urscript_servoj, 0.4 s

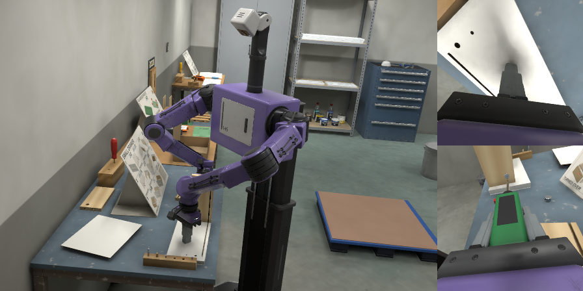R joints 60 28 -1 118 -124 126 86, 152 -172 42, 63 73 -27, 76 -65 0, 46. L joints 84 29 58 106 54 69 70, 388 87 30, 0 0 -100, 9 -100 0, 0. Torso joints 827. Base. Camera 1152 1204 878, -58 -74 -33, -80 60 7
servoj([1.0545, 0.4868, -0.0119, 2.0571, -2.1566, 2.2051, 1.5007]) # right
rq_move(130) # right
servoj([1.4638, 0.5009, 1.0146, 1.8578, 0.9419, 1.2088, 1.2254]) # left
rq_move(255) # left
set_torso([0.827])
set_base([0.000, 0.000, 0.0000])

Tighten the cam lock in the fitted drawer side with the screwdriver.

servoj([1.0743, 0.4721, -0.0136, 2.0662, -2.1378, 2.2024, 1.5130]) # right
rq_move(157) # right
servoj([1.4328, 0.4882, 1.0077, 1.8265, 0.9322, 1.1841, 1.2304]) # left
set_torso([0.826])
